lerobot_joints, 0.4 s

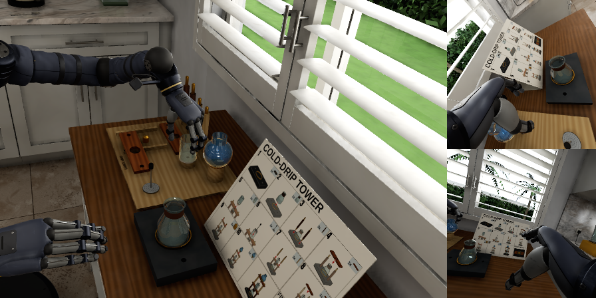R joints 67 66 -61 112 -93 25 -160, 579 -166 1040, 30 61 -73, 77 30 57, 96, tips 15 -12 123, 21 106 124, 4 106 125, -13 107 122, -28 104 102. L joints 57 57 -37 102 67 -81 14, 578 315 968, 1 0 -100, -95 30 -1, 67, tips 15 -5 124, 24 -87 126, 7 -88 125, -10 -40 66, -21 -39 60. Torso joints 613. Base. Camera 916 -548 1562, -21 81 -55, 94 31 10
{"right_j1.pos": 66.7, "right_j2.pos": 66.2, "right_j3.pos": -60.7, "right_j4.pos": 111.7, "right_j5.pos": -92.9, "right_j6.pos": 24.7, "right_j7.pos": -160.0, "right_grip.pos": 100, "right_thumb_x.pos": 15.0, "right_thumb_y.pos": -12.0, "right_thumb_z.pos": 123.1, "right_index_x.pos": 21.1, "right_index_y.pos": 105.7, "right_index_z.pos": 124.2, "right_middle_x.pos": 4.0, "right_middle_y.pos": 106.3, "right_middle_z.pos": 125.3, "right_ring_x.pos": -12.5, "right_ring_y.pos": 106.7, "right_ring_z.pos": 121.6, "right_little_x.pos": -28.1, "right_little_y.pos": 104.4, "right_little_z.pos": 102.2, "left_j1.pos": 57.5, "left_j2.pos": 57.2, "left_j3.pos": -36.7, "left_j4.pos": 101.7, "left_j5.pos": 66.9, "left_j6.pos": -81.0, "left_j7.pos": 14.1, "left_grip.pos": 70, "left_thumb_x.pos": 15.1, "left_thumb_y.pos": -5.4, "left_thumb_z.pos": 124.1, "left_index_x.pos": 24.1, "left_index_y.pos": -87.5, "left_index_z.pos": 125.6, "left_middle_x.pos": 6.7, "left_middle_y.pos": -87.6, "left_middle_z.pos": 125.0, "left_ring_x.pos": -10.1, "left_ring_y.pos": -40.1, "left_ring_z.pos": 65.8, "left_little_x.pos": -21.4, "left_little_y.pos": -39.2, "left_little_z.pos": 59.7, "t1.pos": 613.0, "forward.pos": 0.0, "left.pos": 0.0, "turn_left.pos": 0.0}

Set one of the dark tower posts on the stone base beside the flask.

{"right_j1.pos": 66.7, "right_j2.pos": 66.2, "right_j3.pos": -60.7, "right_j4.pos": 111.8, "right_j5.pos": -93.1, "right_j6.pos": 24.7, "right_j7.pos": -159.9, "right_grip.pos": 100, "right_thumb_x.pos": 14.9, "right_thumb_y.pos": -12.0, "right_thumb_z.pos": 123.1, "right_index_x.pos": 21.1, "right_index_y.pos": 105.6, "right_index_z.pos": 124.3, "right_middle_x.pos": 3.9, "right_middle_y.pos": 106.3, "right_middle_z.pos": 125.3, "right_ring_x.pos": -12.6, "right_ring_y.pos": 106.7, "right_ring_z.pos": 121.6, "right_little_x.pos": -28.2, "right_little_y.pos": 104.3, "right_little_z.pos": 102.2, "left_j1.pos": 52.7, "left_j2.pos": 69.7, "left_j3.pos": -30.1, "left_j4.pos": 98.7, "left_j5.pos": 76.9, "left_j6.pos": -78.7, "left_j7.pos": 4.7, "left_grip.pos": 70, "left_thumb_x.pos": 15.2, "left_thumb_y.pos": -5.5, "left_thumb_z.pos": 124.1, "left_index_x.pos": 24.1, "left_index_y.pos": -87.5, "left_index_z.pos": 125.5, "left_middle_x.pos": 6.6, "left_middle_y.pos": -87.7, "left_middle_z.pos": 125.0, "left_ring_x.pos": -10.1, "left_ring_y.pos": -40.1, "left_ring_z.pos": 65.8, "left_little_x.pos": -21.2, "left_little_y.pos": -39.3, "left_little_z.pos": 59.8, "t1.pos": 613.0, "forward.pos": -0.1, "left.pos": 0.0, "turn_left.pos": 0.0}
